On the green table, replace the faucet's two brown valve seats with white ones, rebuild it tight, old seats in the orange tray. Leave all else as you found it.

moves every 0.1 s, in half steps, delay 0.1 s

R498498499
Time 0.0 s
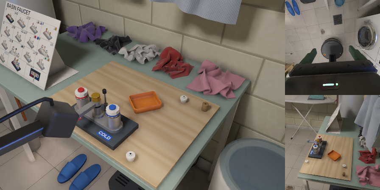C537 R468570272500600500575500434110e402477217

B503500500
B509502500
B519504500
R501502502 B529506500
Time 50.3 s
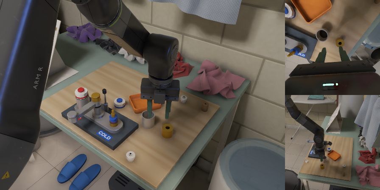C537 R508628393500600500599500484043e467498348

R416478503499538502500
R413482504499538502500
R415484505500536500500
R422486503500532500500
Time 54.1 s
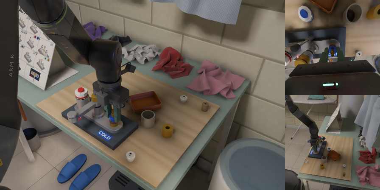C537 R476634396500600500580500440026e451496352

R510466495
R529482487
R549504481
R567524476
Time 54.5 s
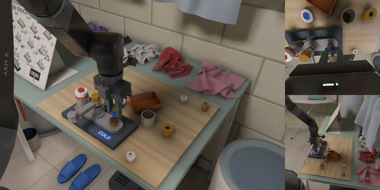C537 R481629394500600500580500440026e454494349

R575536472
R575544472
R568546472
R554544478
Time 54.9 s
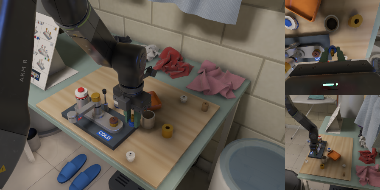C537 R496637388500600500580500440026e465500353

R538538484
R521528492
R509520496
hold
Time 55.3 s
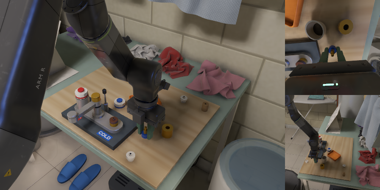C537 R503645386500600500580500440026e471505356

hold
hold
hold
R499508498
R499516498
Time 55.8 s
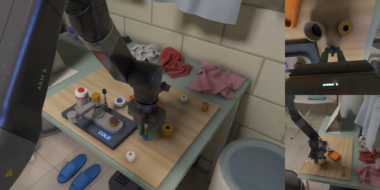C537 R503646386501600500580500440026e471506356

R501518498
R501514498500500500511
R501508498
R501502498
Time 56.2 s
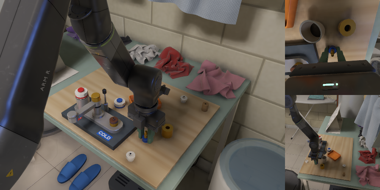C537 R503649386500600500580500440026e472508358

hold
hold
hold
hold
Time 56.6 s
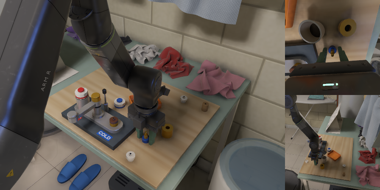C537 R503649386500600500580500440037e472508358

hold
R501488498
R501472498
R496452501
R486438504502500501507
R461438514
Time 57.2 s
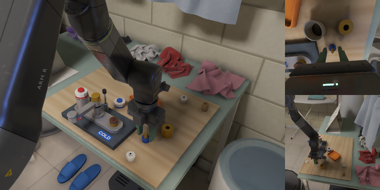C537 R502642386500600500580500440037e468501353

R436446521499500502500
R419462527
R417478528
R426488525
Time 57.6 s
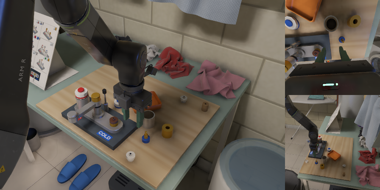C537 R488632391500600500580500440044e456496350

R442494521
R463498514
R481502507
R493504502
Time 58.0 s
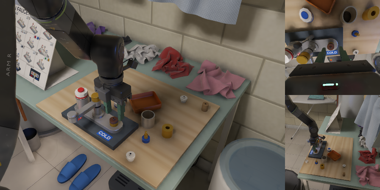C537 R476631395500600500580500440044e451495351

hold
hold
hold
R501506498
R501514498
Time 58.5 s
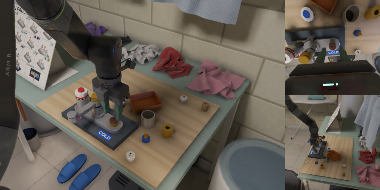C537 R476631395500600500580500440044e451496351

R501522498500502500500
R501524498
R501520498
R502512499
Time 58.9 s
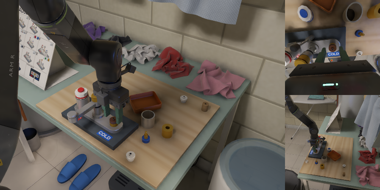C537 R476636395500600500579500439044e451498355

R502506499
hold
hold
R501498498500500500477
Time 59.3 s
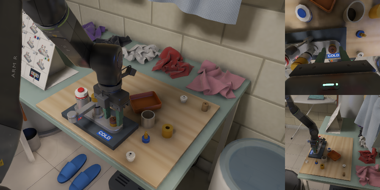C537 R476637395500600500579500439044e452499355

hold
hold
R501500498
hold
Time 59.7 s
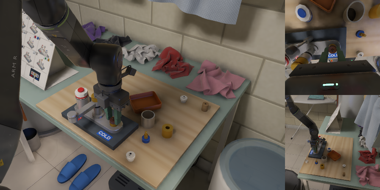C537 R476637395500600500579500439027e452499355

hold
R501488498500500500492
R501474498
R503460503
R509454513
R526466534
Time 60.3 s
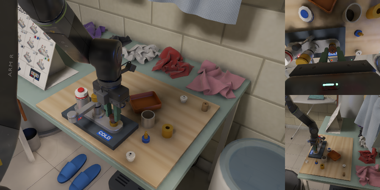C537 R477631396500600500579500439027e451495351

R542486558
R551504575
R554516580
R554522580
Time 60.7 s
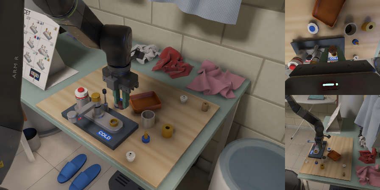C537 R485629410500600499579500439027e456502358

R553524576
R546522563
R534520549
R522516531
